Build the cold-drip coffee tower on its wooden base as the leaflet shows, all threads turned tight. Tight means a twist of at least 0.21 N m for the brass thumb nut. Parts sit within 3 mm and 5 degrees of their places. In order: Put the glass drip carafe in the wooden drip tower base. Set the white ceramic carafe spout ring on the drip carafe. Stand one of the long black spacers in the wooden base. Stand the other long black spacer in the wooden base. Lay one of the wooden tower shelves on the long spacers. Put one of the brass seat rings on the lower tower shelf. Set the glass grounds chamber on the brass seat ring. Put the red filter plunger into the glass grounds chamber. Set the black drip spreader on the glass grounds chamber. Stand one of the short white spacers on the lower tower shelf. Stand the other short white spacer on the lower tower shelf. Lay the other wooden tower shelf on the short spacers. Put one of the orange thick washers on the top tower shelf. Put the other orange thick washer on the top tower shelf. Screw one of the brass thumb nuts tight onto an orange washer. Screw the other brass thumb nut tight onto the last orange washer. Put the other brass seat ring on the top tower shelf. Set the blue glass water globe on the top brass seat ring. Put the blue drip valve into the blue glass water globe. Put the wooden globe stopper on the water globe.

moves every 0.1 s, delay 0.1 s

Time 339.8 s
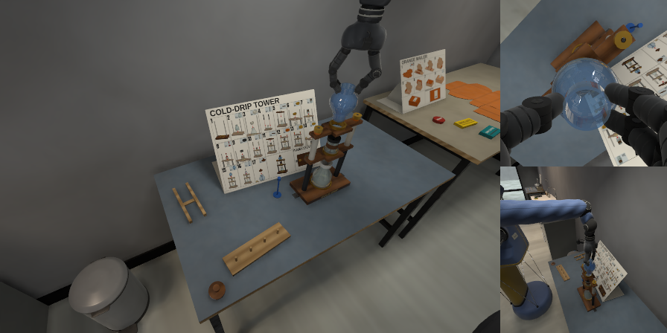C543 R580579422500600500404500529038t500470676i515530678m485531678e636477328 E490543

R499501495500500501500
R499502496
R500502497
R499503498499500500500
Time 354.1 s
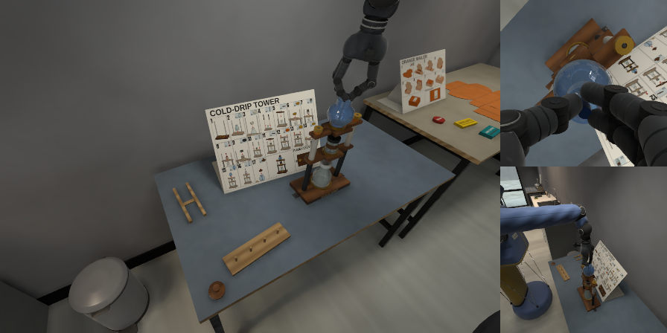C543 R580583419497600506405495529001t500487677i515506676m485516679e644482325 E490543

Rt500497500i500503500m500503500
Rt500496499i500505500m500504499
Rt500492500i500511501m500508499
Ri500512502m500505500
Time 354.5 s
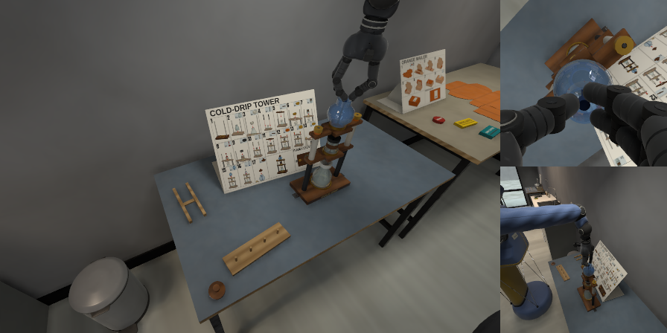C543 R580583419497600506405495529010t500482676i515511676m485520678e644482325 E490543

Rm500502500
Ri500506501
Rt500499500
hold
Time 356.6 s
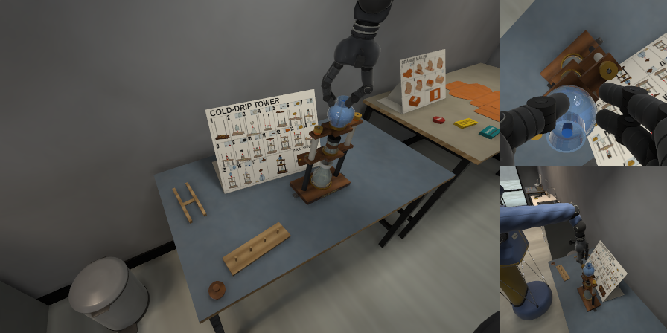C543 R568587406498600505404496529027t500474677i515524678m485524678e644482325 E490543

R463533461e499512511
R464533460499500501500e495512514
R464533461e491511516
R463533461499500500500
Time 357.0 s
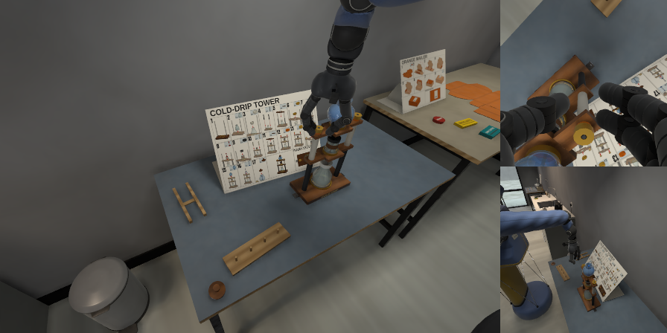C543 R553603390498600505405497530027t500474677i515524678m485524678e641485331 E490543

R463534461
R463534461e481511523
R463534461499500501500e477510525
R463533461e473512527
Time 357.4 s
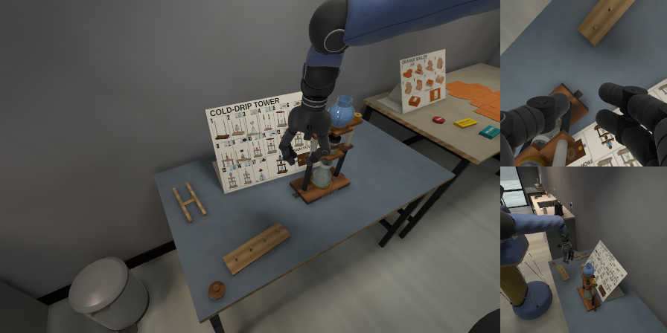C543 R537618373499600504405498530027t500474677i515524678m485524678e630487341 E490543

R463533461499499501500e469513528
R464534461e464515529
R463534461
R463533461499500501500
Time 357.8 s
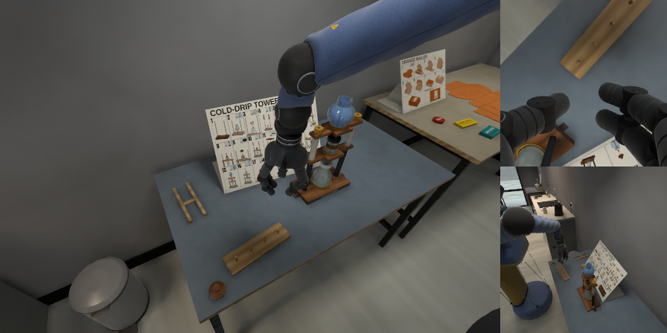C543 R522633356499600503404498529027t500474677i515524678m485524678e612492355 E490543

R464534461499500500500e450522531
R464534461e444524530
R463533461e442526527
R463533461e440528524
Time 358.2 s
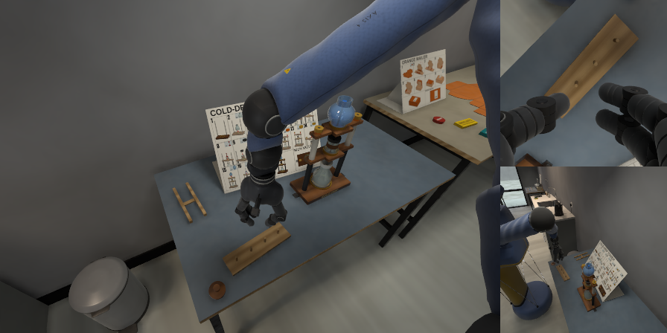C543 R506649340500600503404499529027t500474677i515524678m485524678e585502368 E490543

R464534461e438532521
R464534461499500500500e438536518
R465533462e437538513
R467531464e442536509
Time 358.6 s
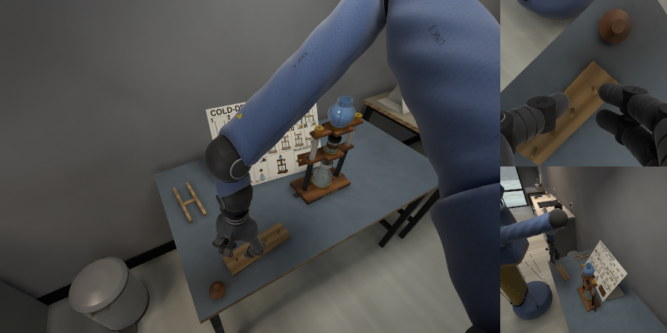C543 R491664323500600502404500529027t500474677i515524678m485524678e555516375 E490543

R470527467499500501500e451533505
R478520476e466525502
R486513485499500500500
R494506492
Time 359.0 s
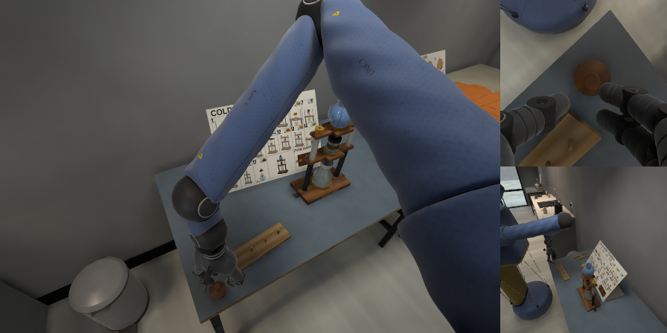C543 R480676311500600501404500529027t500474677i515524678m485524678e537527376 E490543

R498501497
hold
hold
hold
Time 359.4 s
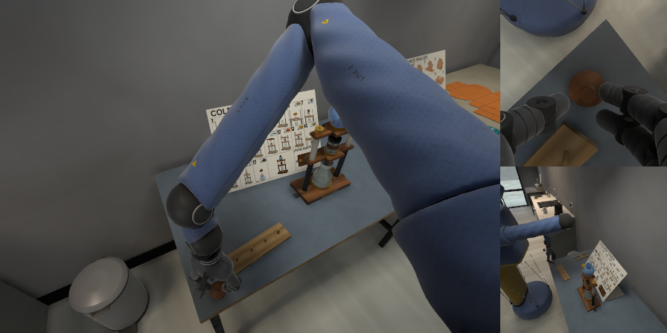C543 R479677310500600500404500529027t500474677i515524678m485524678e536528376 E490543

hold
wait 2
R500509499
R500517499
R499519499
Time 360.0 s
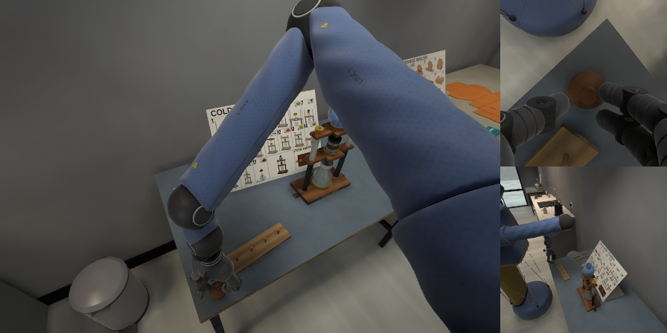C543 R480681310500600500404500530027t500474677i515524678m485524678e536532377 E490543

R499516499
R500510498
hold
R499499499
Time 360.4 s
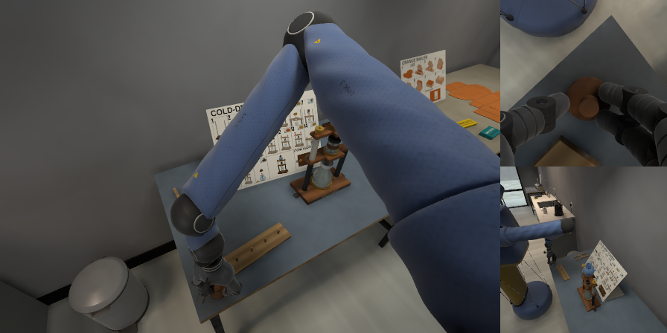C543 R480685310500600500404500529027t500474677i515524678m485524678e535537378 E490543

Rm500501500
Rt500505500i500496500m500496500
Ri500495500m500495500
Rt500505500i500495500
Rt500505500i500495500m500495500
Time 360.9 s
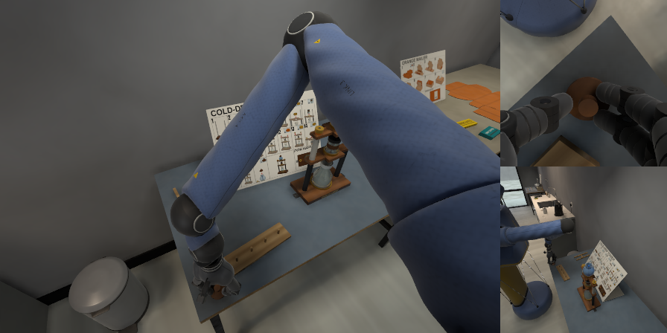C543 R479685310500600500404500529019t500479677i515520678m485520678e535537378 E490543

Rt500505500i500495500m500495500
Rt500505500i500495500m500495500
Rt500505500i500495500m500495500
Rt500501500i500495500m500495500
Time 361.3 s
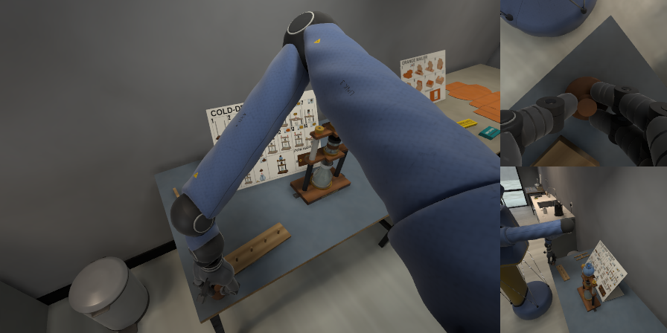C543 R479685310500600500404500529009t500483677i515515679m485516679e535537378 E490543

Rt500502499i500499499m500499499
Rt500505497i500498498m500497498
Rt500509496i500496498m500495498
Rt500509496i500495498m500494498
R500498499t500508497
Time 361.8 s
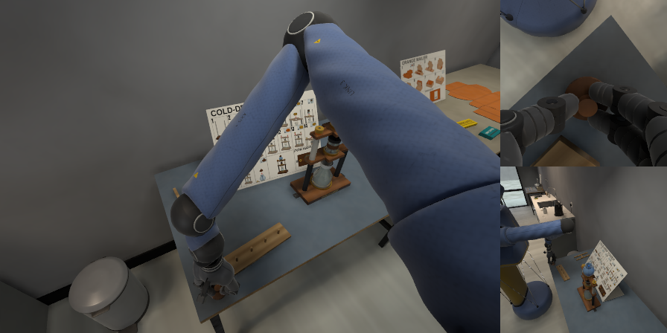C543 R479685310500600500404500529008t500485676i515514677m485516678e535537378 E490543

R500491500e503489499
R502482502e508481498
R509474510m500493498
R518470518
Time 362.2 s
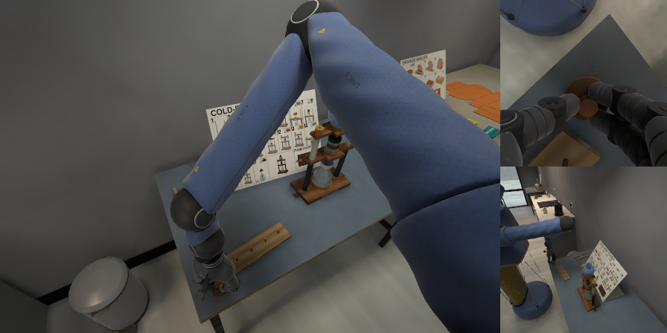C543 R482678312500600500404500529007t500485676i515514677m485516678e539529377 E490543

R525465527
R529462532e561461493
R531461535e564459488
R531461534
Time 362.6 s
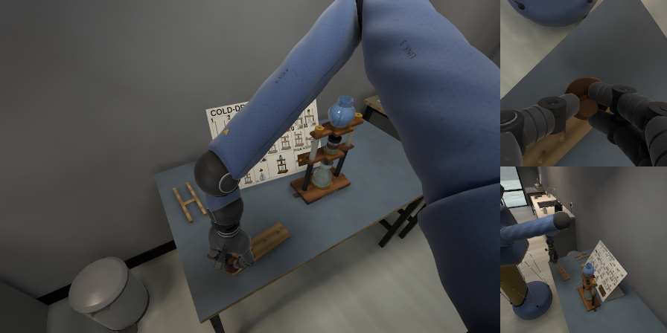C543 R493663326500600500404500529007t500485676i515514677m485516678e564512374 E490543

R531461534
R532462535
R532462536e561471474
R532462536
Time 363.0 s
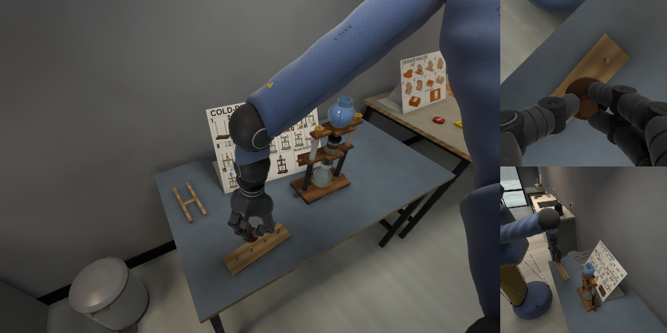C543 R507646342499600500404499529007t500485676i515514677m485515678e593498365 E490543

R532462535
R532463535
R532463536e544483471
R532463536e541488472
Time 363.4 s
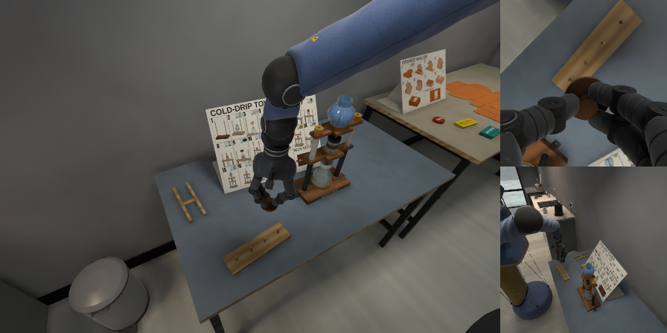C543 R522630358499600500404499529007t500485676i515514677m485515678e616490352 E490543

R531463535e544505477
R532463535e540507479
R533463536e530498478
R532463536e523492479
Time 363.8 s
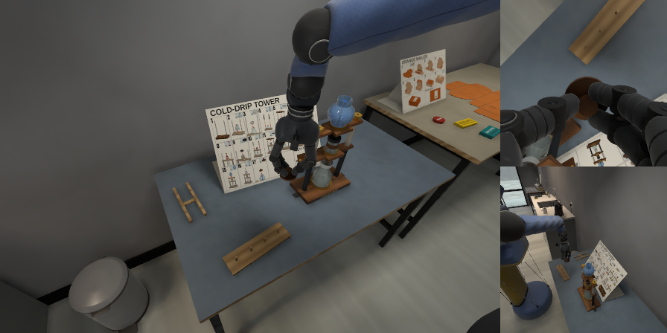C543 R536614374499600500404499529007t500485676i515514677m485515678e633490341 E490543

R531463535e518492481
R531462535e514492483
R532463536e510492485
R533463536e507491487
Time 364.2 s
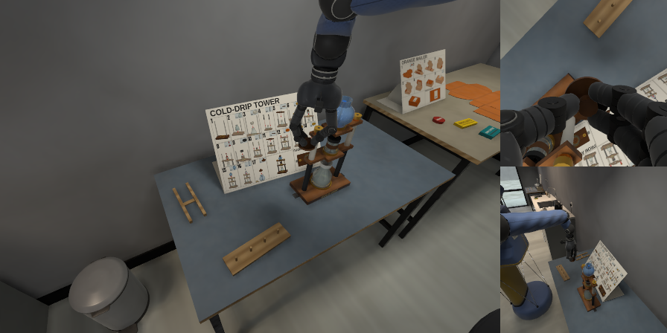C543 R551598389499600500404499529007t500485676i515514677m485515678e640486332 E490543

R532463536e503490490
R532463536e498486491
R532463536e492481492
R531464536e489483495
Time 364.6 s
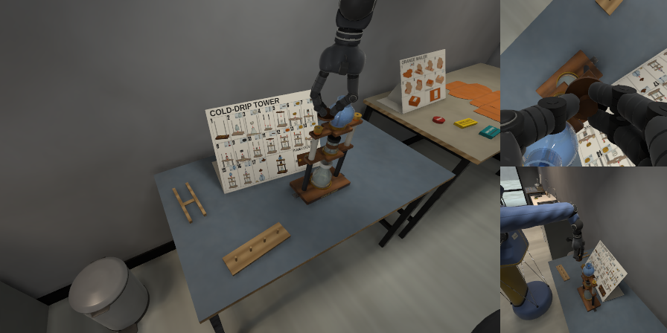C543 R565582405499600500404499529007t500485676i515514677m485515678e640480327 E490543

R530469534e489489500
R528477531e490493503
R522488525
R516498518
